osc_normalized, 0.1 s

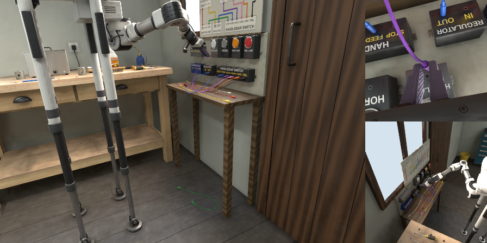R 795 -29 990, 73 -2 -69, 4 100 1, 10. Base. Camera -113 -1271 1061, 46 82 -33, 86 -50 -5

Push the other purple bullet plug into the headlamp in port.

[0.000, 0.000, 0.000, 0.000, 0.000, 0.000, 1.00, 0.000, 0.000, 0.000]
